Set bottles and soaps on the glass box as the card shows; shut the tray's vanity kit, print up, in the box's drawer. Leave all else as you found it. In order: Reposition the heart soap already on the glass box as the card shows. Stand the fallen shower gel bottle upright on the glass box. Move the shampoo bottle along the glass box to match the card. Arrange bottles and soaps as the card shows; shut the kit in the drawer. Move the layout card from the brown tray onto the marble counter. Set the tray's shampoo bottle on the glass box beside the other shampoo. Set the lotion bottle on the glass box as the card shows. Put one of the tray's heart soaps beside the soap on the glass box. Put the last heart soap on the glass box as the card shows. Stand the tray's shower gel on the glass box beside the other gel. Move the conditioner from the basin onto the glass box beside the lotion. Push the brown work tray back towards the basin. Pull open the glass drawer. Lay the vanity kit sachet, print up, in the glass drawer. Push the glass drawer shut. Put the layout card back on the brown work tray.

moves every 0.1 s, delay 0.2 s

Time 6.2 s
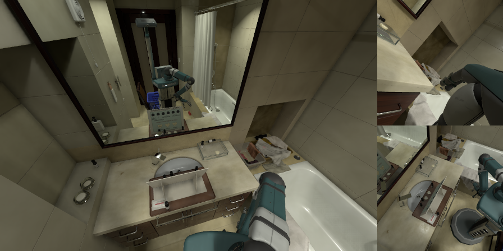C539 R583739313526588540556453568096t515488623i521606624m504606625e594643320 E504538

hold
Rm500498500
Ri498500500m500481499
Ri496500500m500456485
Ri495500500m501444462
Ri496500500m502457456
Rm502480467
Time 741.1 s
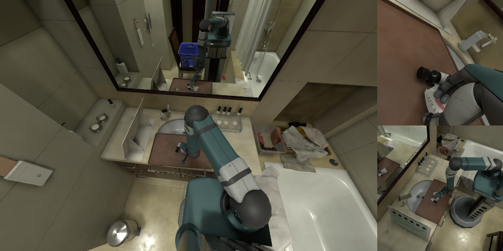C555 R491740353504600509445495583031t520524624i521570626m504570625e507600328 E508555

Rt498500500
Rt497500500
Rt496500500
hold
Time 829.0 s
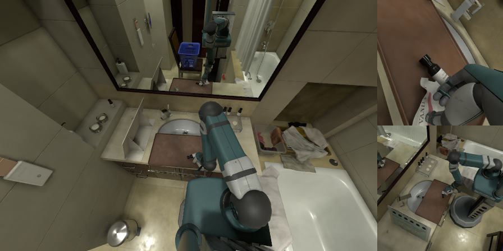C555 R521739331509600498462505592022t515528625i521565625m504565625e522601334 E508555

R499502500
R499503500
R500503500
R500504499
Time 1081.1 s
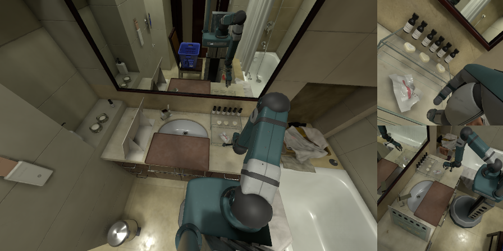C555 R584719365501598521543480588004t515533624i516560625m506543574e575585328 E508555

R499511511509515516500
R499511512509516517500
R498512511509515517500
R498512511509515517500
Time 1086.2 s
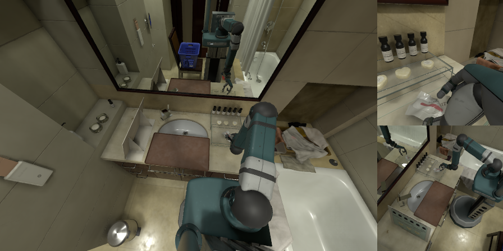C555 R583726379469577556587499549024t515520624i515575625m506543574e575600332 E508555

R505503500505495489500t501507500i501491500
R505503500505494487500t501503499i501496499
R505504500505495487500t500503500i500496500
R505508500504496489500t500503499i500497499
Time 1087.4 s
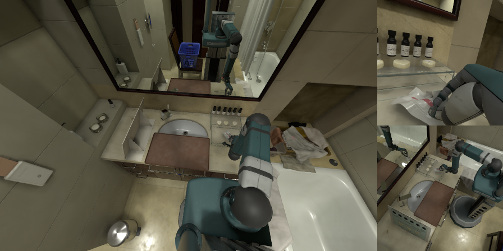C555 R589737381484577562577471556000t515539623i516555624m506543574e578619333 E508555

Rt501511496i502490496m500500498
R501501500499501502500t500505498i501494498
R501500501499502504500t499497500i500502500m500500501
R502500501498502505500t499491502i499507502m500500502
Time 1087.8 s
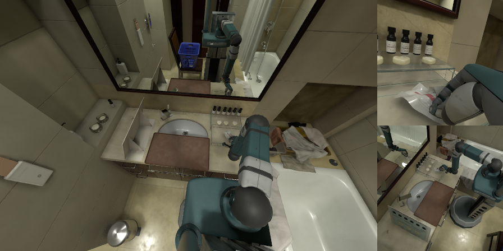C555 R589739381484577561578472556000t517543623i517553624m506544572e578620333 E508555

R502500501498502505500t499490502i499508502m500500502
R502501501498502505500t499490502
R502501501498502505500t498488501i499505500m500500501
R503501501498502504500t497488501i499504500
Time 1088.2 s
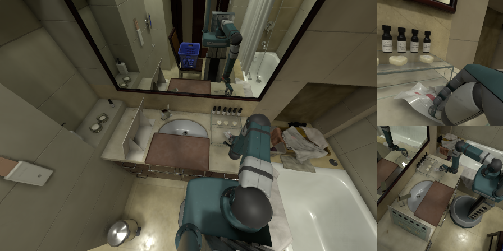C555 R590739381480577560581479554000t517537623i516560625m506544574e579618333 E508555

R503502500498502504500t497487501i499506500
R502502500498503505500t497488502i499506501
R502502500497503505500t496487502i499509501
R502503501497502504500t496487502i499509501
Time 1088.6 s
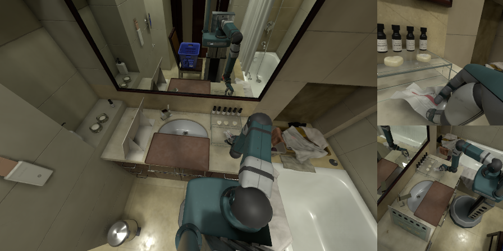C555 R591739382478577559584484552006t517531623i516562625m506544574e579616333 E508555

R502503501497502504500t495487501i499511501
R502503500497503505500t494488500i499507500
R503504500497503504500t494487500i499507500
R503504500499502503500
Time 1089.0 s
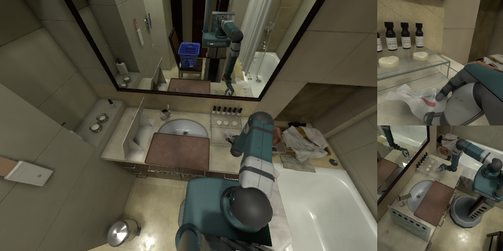C555 R591739382474578557587493548020t517523625i515572626m506544574e580614332 E508555

R502504499500502503500t494490500i500504500
R502504498501503502500t496497500i501499500
R503504498503503502500t497501499i501495499
R503503499504503501500t499505500i501496500
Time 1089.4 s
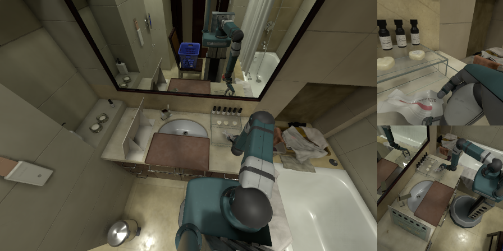C555 R592739382473577558589498545028t516517624i515576626m506544574e580613332 E508555

R503503499503502501500t499510499i501492499m500500498
R503502500502501500500t499515498i501488498m500500497
R503502500t499514498m500500497
Rt498507499i500494499m500500497
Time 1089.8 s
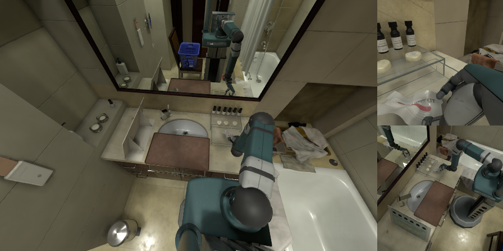C555 R593739382473574562591498542019t517522624i516570625m506544573e581615332 E508555

R502501500t498502500i499499500m500500497
Rt498500501i499501501m500500497
R501500500t498500500
R500496500t498497501i500503501m500499500
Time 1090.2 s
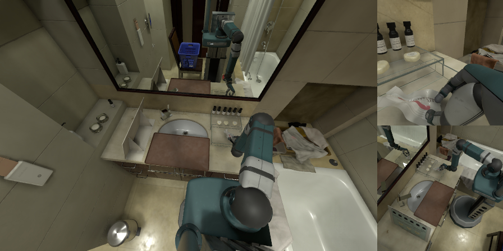C555 R593739382473574562591497542008t517530623i516563624m506544569e581616332 E508555

R500490500t498491501i500508501m500500502
R500482500500500500500t499488501i500511501m500501504
R500476500t499490500m500501504
R500476500m500500504
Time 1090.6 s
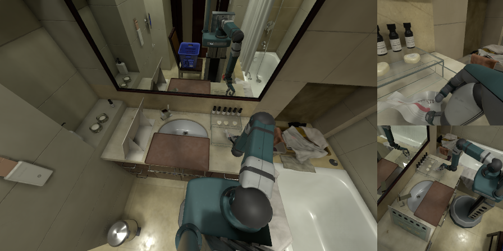C555 R593735382473574562591497542018t515523625i515571626m506543570e581611332 E508555

R500480500i500502500
R500489500
hold
hold
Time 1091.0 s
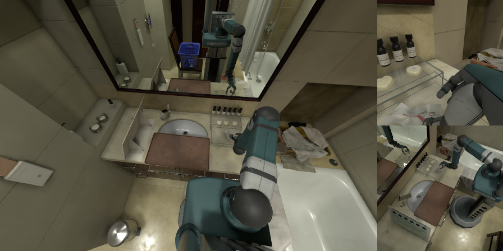C555 R594727382474574562591497542026t515518624i515576626m506543574e581603331 E508555

hold
R500491500
R499483499499499498500t500506500i499493499
R498483495496495493500t500512500i500487499
R497486491492490488500t500512500i500487500
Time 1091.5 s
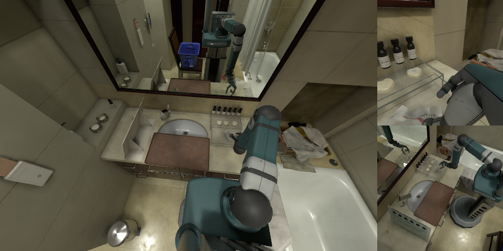C555 R594725382474574562591497542026t515518624i515576626m506543574e580600330 E508555

R497490489490487485500t500501500i500498500
R496493487489485483500t501506499i501494499m500500499
R495496487488484483500t501500500i500498500m499500500
R495496487488483483500t501507499i501492499m500500499
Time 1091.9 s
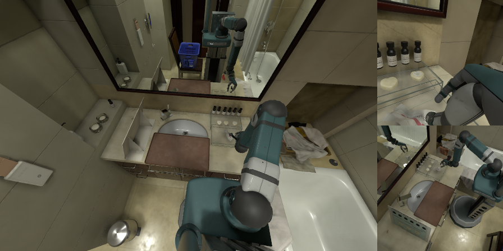C555 R593720378480584549582487556012t515527624i515565625m506543574e580592329 E508555

R495496487489483483500t500502501i500500501m500500501
R495496486489483483500t500504499i500496499m501500500
R495496488490484484500t499500501i499503501m500500501
R495497489490485486500
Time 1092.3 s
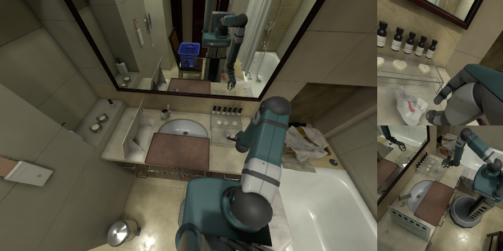C555 R591718371493595531561480577005t516532624i516560625m506543574e578586327 E508555

R497498491492488490500
R498499494495492493500i500501500
R499499497
hold
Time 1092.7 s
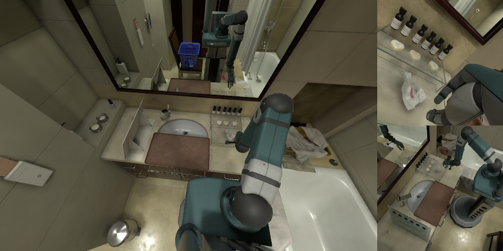C555 R590717366506598518541481589006t515532625i515562626m506543574e577583326 E508555

R500500500500500500500
hold
Rt500501500i500499500
R500502502499498498500
R500503505498496496500
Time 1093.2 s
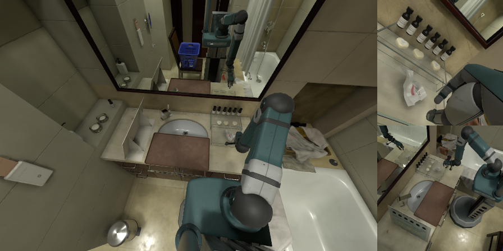C555 R590717366508598518539481590006t515532625i515562626m506544574e577583326 E508555

R500506509497493494500
R499508511496490492500
R499510513495488491500
R500510514495488490500
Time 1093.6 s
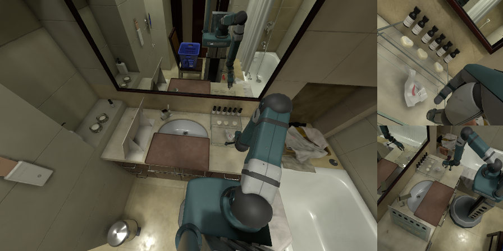C555 R590720369514598515528482594005t515532625i516561626m506544574e576585327 E508555

R500510514496487489500
R500511514496487489500
R499511515495487489500
R499511514495487489500
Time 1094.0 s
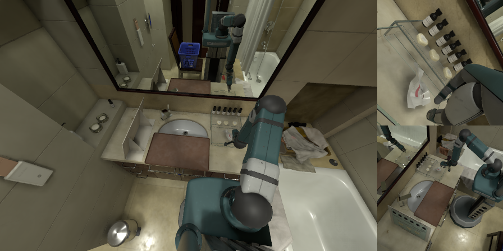C555 R591725375529595511504487599004t515532625i516561626m506544574e575589330 E508555

R500511514496487489500
R500511514496488490500
R499510513496489490500
R499510511497489491500
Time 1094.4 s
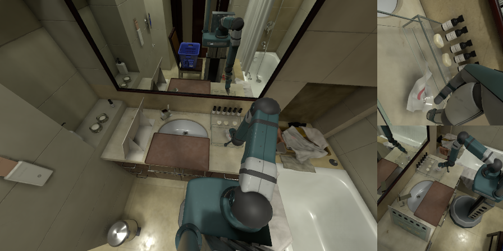C555 R592729381540591512487493599004t515532625i516561626m506544574e573594332 E508555

R500512508498492493500
R500515505498495496500
R500515503
R499514501
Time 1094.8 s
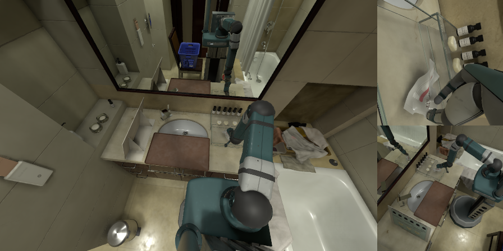C555 R592734384548587513474499597004t515532625i516561626m506544574e572600334 E508555

R499511500
R500509499
R500505500500501501500
R499503499500503503500
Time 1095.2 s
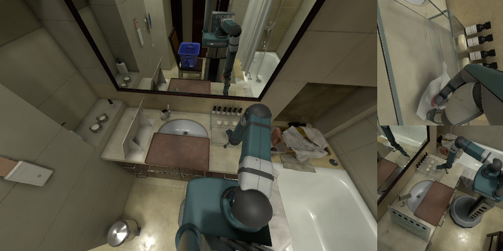C555 R592739385548587513474499597004t515532625i516561625m506544574e572605334 E508555

R499503498500506506500
R499503497499508508500t501501499
R498503495498510511500
R497502495498512512500t503500500
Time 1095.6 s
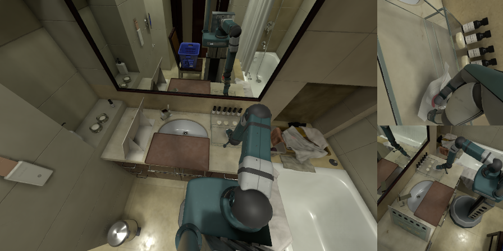C555 R591739384541591510483497598004t513533624i515561626m506544574e573604334 E508555

R497502495498513513500
R498503495499513512500
R498503494499513512500i500499500
R497503494499514512500
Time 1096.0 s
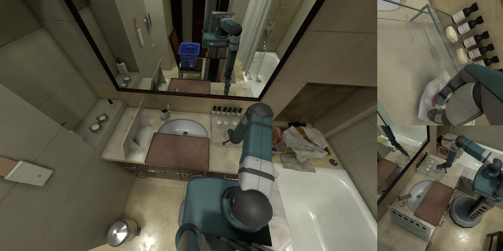C555 R590739383527596503499497600003t514534624i515562626m506544574e573602334 E508555

R497503494500514512500t503497501
R497503493501514511500
R497503492502514511500
R497503492502514511500i500498500
